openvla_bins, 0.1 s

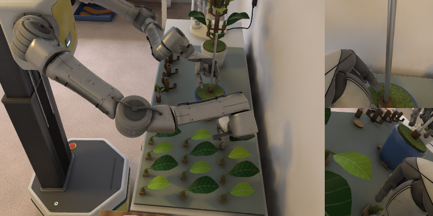R 223 127 1249, 3 71 70, -17 -69 71, 13, tips 15 30 134, 16 71 135, 7 47 80, -11 43 71. L 191 -96 1341, 19 96 19, -95 23 -21, 23, tips 14 -23 134, 16 -77 136, 7 -47 74, -11 -45 66. Base. Camera 998, -1 -73 -68

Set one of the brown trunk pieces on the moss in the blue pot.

128 128 128 128 128 128 31 128 128 128 128 128 128 128 128 128 128 128 128 119 116 131 130 136 135 57 128 128 128 128 128 128 128 128 129 128 128 128 128 128 128
